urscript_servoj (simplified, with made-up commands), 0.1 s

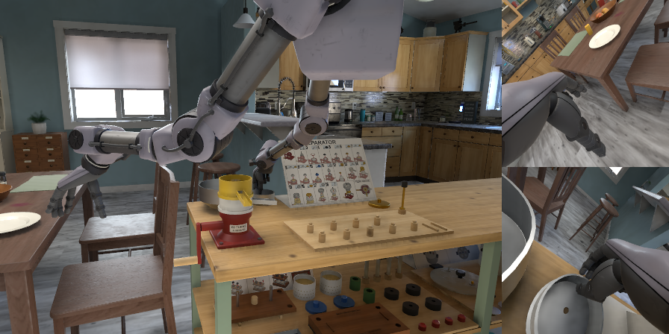R joints 0 43 45 19 -29 51, 316 -756 840, -1 0 -100, 50 -87 0, 16, tips 15 31 124, 22 63 125, 5 63 125, -11 40 66, -27 38 59. L joints 34 -19 55 157 54 -167, 641 -27 946, 0 0 -100, -100 0 0, 96, tips 15 12 123, 26 -105 124, 5 -106 125, -16 -106 122, -40 -102 103. Torso joints 611. Base. Camera 11 732 1241, 22 -96 -19, -97 -23 0
right: servoj([-0.0035, 0.7473, 0.7896, 0.3334, -0.5064, 0.8950])
right: rq_move(211)
right: set_thumb([0.015, 0.031, 0.124])
right: set_index([0.022, 0.063, 0.125])
right: set_middle([0.005, 0.063, 0.125])
right: set_ring([-0.011, 0.040, 0.066])
right: set_little([-0.027, 0.038, 0.059])
left: servoj([0.5872, -0.3245, 0.9581, 2.7353, 0.9371, -2.9115])
left: rq_move(0)
left: set_thumb([0.015, 0.012, 0.123])
left: set_index([0.026, -0.105, 0.124])
left: set_middle([0.005, -0.106, 0.125])
left: set_ring([-0.016, -0.106, 0.122])
left: set_little([-0.040, -0.102, 0.103])
set_torso([0.611])
set_base([0.000, 0.000, 0.0000])

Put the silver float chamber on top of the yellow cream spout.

right: servoj([-0.0049, 0.7475, 0.7912, 0.3309, -0.5065, 0.8982])
right: rq_move(233)
right: set_thumb([0.015, 0.035, 0.124])
right: set_index([0.022, 0.058, 0.125])
right: set_middle([0.005, 0.058, 0.125])
set_base([0.000, 0.000, 0.0001])
